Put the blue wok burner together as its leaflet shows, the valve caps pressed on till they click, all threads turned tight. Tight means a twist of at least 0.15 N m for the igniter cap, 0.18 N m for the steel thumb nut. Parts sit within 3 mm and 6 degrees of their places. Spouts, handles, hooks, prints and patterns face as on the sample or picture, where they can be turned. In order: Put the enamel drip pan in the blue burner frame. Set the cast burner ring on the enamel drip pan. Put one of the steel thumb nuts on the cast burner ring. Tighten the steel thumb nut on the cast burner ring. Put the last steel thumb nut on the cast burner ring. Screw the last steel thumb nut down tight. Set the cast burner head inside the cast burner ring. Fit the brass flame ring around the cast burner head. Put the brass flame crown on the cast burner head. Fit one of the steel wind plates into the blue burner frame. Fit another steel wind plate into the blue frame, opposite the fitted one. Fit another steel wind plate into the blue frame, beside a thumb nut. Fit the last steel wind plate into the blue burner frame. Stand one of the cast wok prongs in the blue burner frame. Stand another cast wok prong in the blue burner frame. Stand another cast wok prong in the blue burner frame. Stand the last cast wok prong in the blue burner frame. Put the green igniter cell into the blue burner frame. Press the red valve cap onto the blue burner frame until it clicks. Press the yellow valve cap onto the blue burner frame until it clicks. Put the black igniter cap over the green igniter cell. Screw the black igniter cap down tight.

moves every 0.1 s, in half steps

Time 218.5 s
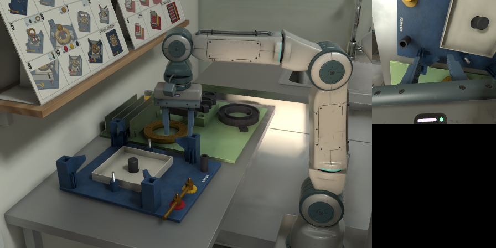C525 R494627508499600500400500510049e580581502

R561486591501466498500
R561494591501468498500
R561500593501468498500
R561506593500468500500
R561508593500470500500
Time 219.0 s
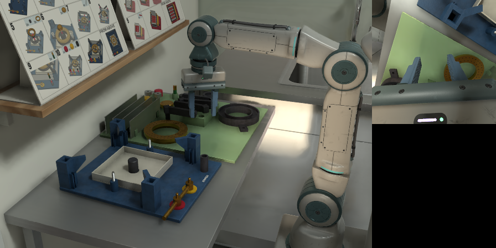C525 R510627533500600499402499480049e591581500

R561510593501470498500
R558512594501470498500
R559512592500468500500
R561514593502468501500
R561516593503470499500
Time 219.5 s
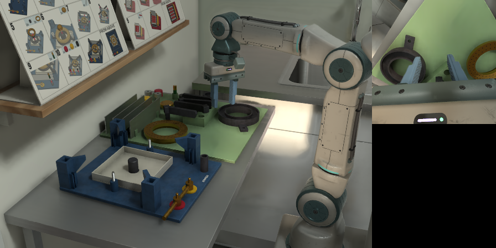C525 R526630558499600499412499453049e593581501

R559518592501470498500
R559520592501468498500
R560524590500466500500
R556528587502466501500
R549532576502468501500
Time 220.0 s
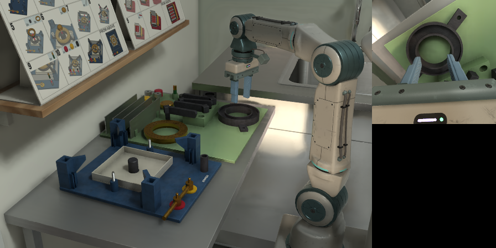C525 R542637582500600499430499429049e588581506

R541532563503472499500
R529528547501478498500
R518522529500484500500
R510512514
hold
